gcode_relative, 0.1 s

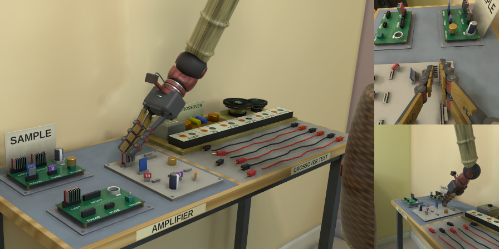R 709 44 54, 27 67 -69, 92 -38 0, 12. Camera 131 1127 509, 35 -89 -30, -92 -39 6

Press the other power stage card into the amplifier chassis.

G91 G1 X-1.6 Y9.2 Z11.5 A0.0 B0.0 C0.0 S0.0
